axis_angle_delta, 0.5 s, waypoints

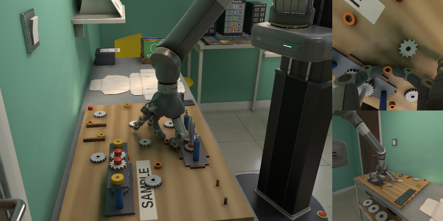R 565 6 28, 0 0 -100, 20 -98 0, 22, tips 0 -24 158, 30 125 157, 0 22 160, -30 120 161. Base. Camera 1016 761 555, -46 -78 -43, -86 51 0

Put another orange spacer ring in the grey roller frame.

position: 0.0 0.0 0.0; gripper: 0.0; thumb: 0.0 0.5 -0.1; index: 0.0 -0.4 0.3; middle: 0.0 -0.7 -0.2; ring: 0.0 0.2 -0.2
base: 0.0 0.0 0.0
